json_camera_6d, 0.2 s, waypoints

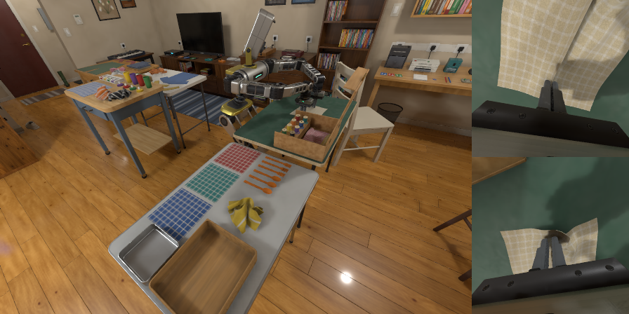R 493 -319 1456, 7 77 63, -76 -37 53, 8. L 613 -401 1546, 6 77 64, -82 -32 47, 2. Base. Camera 728, -7 -77 -63
{"right": {"position": [0.493, -0.319, 1.456], "rotation": [-0.645, 0.518, -0.561, -0.761, -0.370, 0.533], "gripper": 0.008}, "left": {"position": [0.613, -0.401, 1.546], "rotation": [-0.568, 0.554, -0.608, -0.820, -0.325, 0.471], "gripper": 0.002}, "base": [0.000, 0.000, 0.000]}

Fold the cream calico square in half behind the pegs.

{"right": {"position": [0.492, -0.325, 1.450], "rotation": [-0.659, 0.509, -0.554, -0.750, -0.382, 0.540], "gripper": 0.005}, "left": {"position": [0.612, -0.407, 1.542], "rotation": [-0.604, 0.539, -0.587, -0.794, -0.348, 0.498], "gripper": 0.004}, "base": [0.000, 0.000, 0.000]}
